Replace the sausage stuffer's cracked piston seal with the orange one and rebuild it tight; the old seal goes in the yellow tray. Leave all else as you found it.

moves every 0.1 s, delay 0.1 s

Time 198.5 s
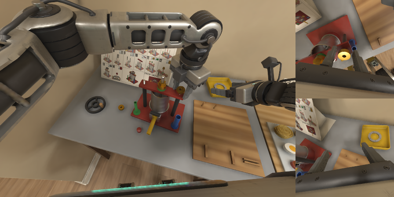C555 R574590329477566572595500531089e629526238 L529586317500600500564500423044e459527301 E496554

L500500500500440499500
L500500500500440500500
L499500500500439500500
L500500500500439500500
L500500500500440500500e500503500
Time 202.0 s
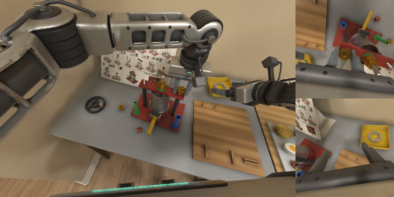C555 R574590329477566572595500531089e629526237 L529585317500600500406500535030e458527301 E496554

L500500499499541501500
L500500499500517500500
hold
hold
L499500499500500500514
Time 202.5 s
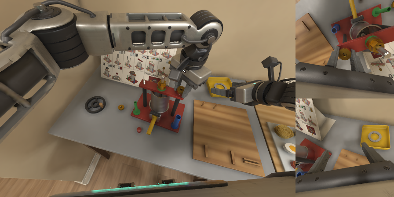C555 R574590329477566572595500531089e629526237 L529585317500600500441500581030e459527301 E496554

hold
hold
hold
L500500501500491500500
L500500500500468500500
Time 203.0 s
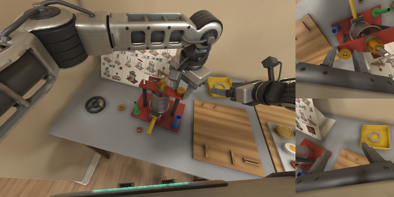C555 R574590329477566572595500531089e629526237 L529585317500600500442500581044e458527301 E496554

L500500500500448500500
L500500500500441500500
L500500500500440500500
L500500500500439499500
L500500500500439499500
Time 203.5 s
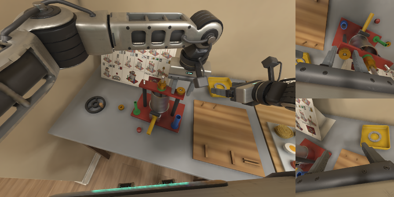C555 R574590329477566572595500531089e629526237 L529585317500600500400500509044e459527301 E496554

L500500500500440500500
L500500500500440500500
L500500500500439500500
L500500500500439499500
L500500500500440499500
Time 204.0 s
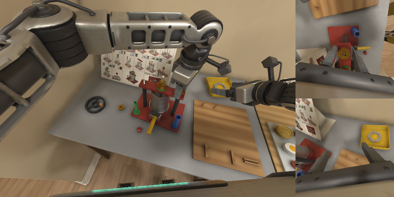C555 R574590329477566572595500531089e629526237 L529585317500600500449500414044e459527301 E496554

L500500500500440500500e499501500
L500500500500439500500
L501500500500439500500
L500500500500440500500
L500500500500440500500
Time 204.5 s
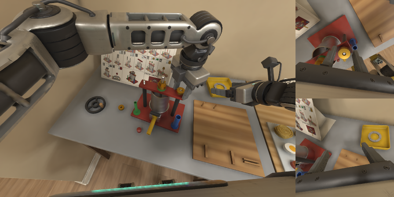C555 R574590329477566572595500531089e629526238 L529586317500600500564500423044e459527301 E496554

L500500500500440500500
L500500500500439500500
L500500500500439500500
L500500500500440500500
L500500500500440500500
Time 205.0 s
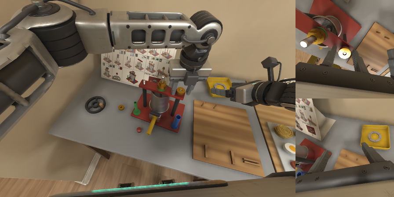C555 R574590329477566572595500531089e629526238 L529586317500600500599500513044e459526301 E496554

L500500500500440500500e499502500
L500500500500439500500
L500500500500448500460
L500500500500472500460
L500500500500492500468
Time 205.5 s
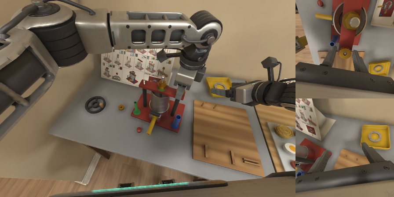C555 R574590329477566572595500531089e629526238 L529586317500600500536500593032e459526301 E496554

hold
L499500499500509500500
L499500499500531500500
L499500499500551501500
L499500500500560501500
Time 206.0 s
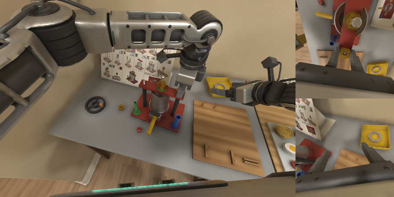C555 R574590329477566572595500531089e629526237 L529586317500600500548500588029e459526301 E496554

L499500500500562501500
L500500500500561500500
L500500500500560500500
L500500500500561501500
L500500500500561501500
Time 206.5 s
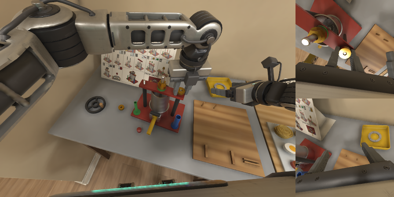C555 R574590329477566572595500531089e629526238 L529586317500600500600500497029e458527301 E496554

L501500500500561501500
L501500500500561500500
L501500500500560500500
L501500500500560500500
L502500499500561500500
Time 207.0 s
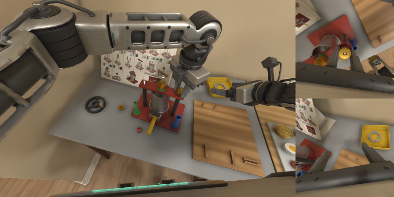C555 R574590329477566572595500531089e629526237 L528586317500600500541500409029e458527301 E496554

L502500499500561500500
L502500499500561500500
L502499499500561500500
L502499498500561500500
L501499498500561500500
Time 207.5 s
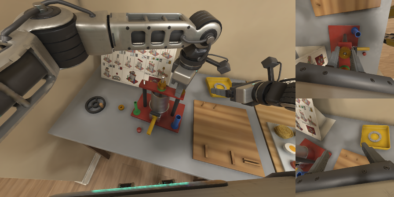C555 R574590329477566572595500531089e629526237 L528586318500600500435500424029e459527301 E496554

L501499498500561500500
L501499498500560500500
L501499497500560501500
L500499497500561501500
L500499497499561501500
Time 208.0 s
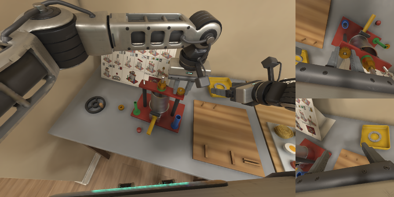C555 R574590329477566572595500531089e629526237 L529586318500600501406500535029e458527301 E496554

L500499498499552501500
L500499498500529501500
hold
L499499498
hold
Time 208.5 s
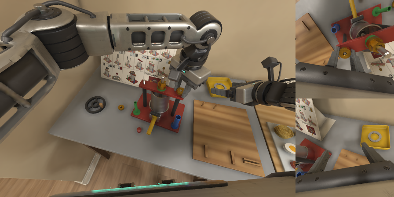C555 R574590329477566572595500531089e629526237 L529586317501600500442500581029e458528301 E496554

L500500500500500500500
hold
hold
hold
L500500499500500500515
hold
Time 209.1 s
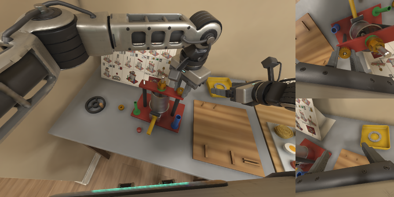C555 R574590329477566572595500531089e629526237 L529586318501600500442500581034e459528301 E496554

hold
hold
L500500500500494500500
L499499500500472500500
L499499499500451500500
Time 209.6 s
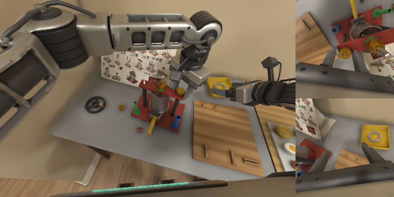C555 R574590329477566572595500531089e629526238 L529586317500600500435500576044e459528301 E496554

L500500499500442500500
L500500500500440500500
L500500500500439500500
L500500500500439500500
L500500500500440499500
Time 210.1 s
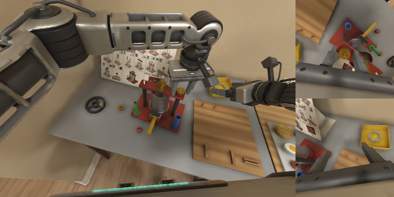C555 R574590329477566572595500531089e629526238 L529586317500600500402500479044e459527301 E496554

L500500500500440499500
L500500500500439500500
L500500500500439500500
L500500500500440500500
L500500500500440500500
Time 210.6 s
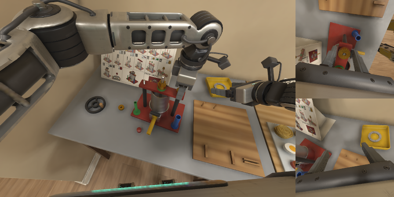C555 R574590329477566572595500531089e629526238 L529586317500600500476500403044e459527301 E496554

L500500500500439500500
L500500500501439500500
L500500500501440500500
L500500500500440499500
L500500500500440499500
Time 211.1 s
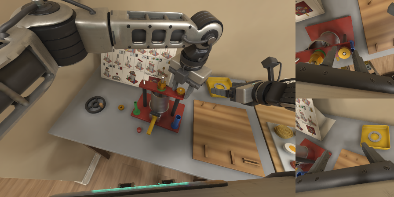C555 R574590329477566572595500531089e629526238 L529586317500600500583500444044e459526301 E496554

L500500500500439500500
L500500500500439500500
L500500500500440500500
L500500500500440500500
L500500500500439500500
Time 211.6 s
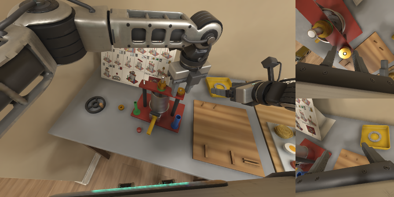C555 R574590329477566572595500531089e629526238 L529586317500600500592500540044e459525301 E496554

L500500500500439500500
L500499500500445500460
L500499500500467500460
L500500500500489500468
hold
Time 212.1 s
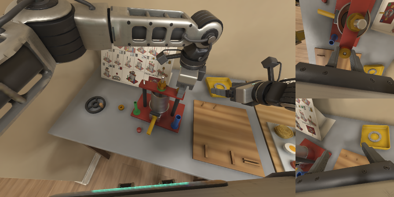C555 R574590329477566572595500531089e629526237 L529586317500600500529500596029e459524301 E496554

L500500499500506500500
L500500499500527500500
L500500499500549500500
L500500499500559500500
L500500499500560500500
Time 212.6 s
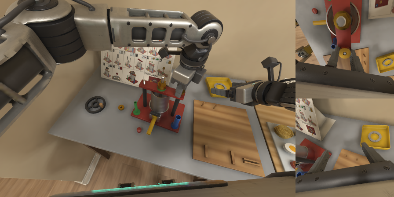C555 R574590329477566572595500531089e629526237 L529586317500600500578500562029e459524301 E496554

L500500500500560500500
L500500500500561500500
L500500500500561500500
L500500500500560501500
L501500500500560501500
